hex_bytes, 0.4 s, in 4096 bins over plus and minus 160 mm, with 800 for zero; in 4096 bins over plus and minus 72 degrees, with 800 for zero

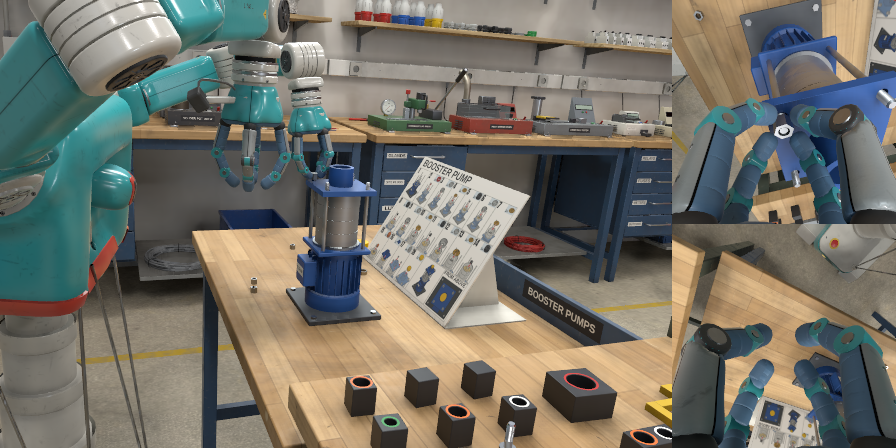R -105 171 801, -1 100 0, -3 0 100, 28, tips 0 -21 123, 21 0 123, 0 21 123, -20 0 123. L -28 226 1170, 17 98 -8, 58 -3 81, 18, tips 0 16 123, 16 0 124, 0 -16 123, -16 0 124. Base. Camera 498, 2 27 96, 100 -7 0

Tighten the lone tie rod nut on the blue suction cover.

800800800800800800C658008008008008008008008008008008008008097F78237F883B5C9FFF8007F78027CC8007F68008237FD80B8007F8800800800
